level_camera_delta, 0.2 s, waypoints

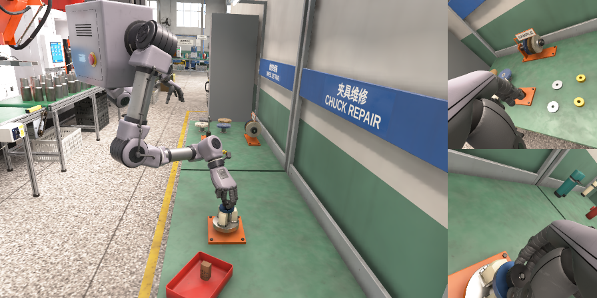R 37 558 958, 1 100 1, 56 1 -83, 26, tips 15 26 124, 22 68 125, 5 67 125, -12 43 56, -28 41 51. L -290 334 1784, 0 100 0, -69 0 -72, 96, tips 15 12 123, 26 -105 124, 5 -106 125, -16 -106 122, -40 -102 103. Base. Camera 685, 2 34 94, 100 -4 0

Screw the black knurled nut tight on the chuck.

R499499499499540501499t501500500i500501500r500499500l500500500 L500500499500500500500 B500500500
